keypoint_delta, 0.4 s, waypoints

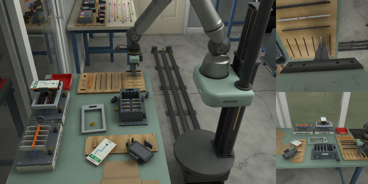R -15 791 1281, 0 100 0, -7 0 100, 2. Base. Camera 1674, 1 58 81, 100 -1 0

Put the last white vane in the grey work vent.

R496454439499501504500501495
